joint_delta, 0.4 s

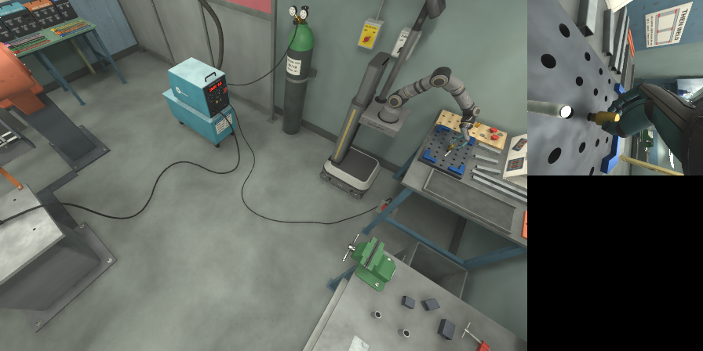R joints 12 26 22 104 -70 64 73, 495 -93 249, -30 -47 -83, 81 -58 3, 17, tips 12 24 105, 17 53 105, 3 55 105. Torso joints 492. Base. Camera 150 -1578 1325, -36 43 -83, 78 62 -2

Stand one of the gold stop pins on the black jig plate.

R502506498504499490505485t502516495i499489496m500494498 B500500500
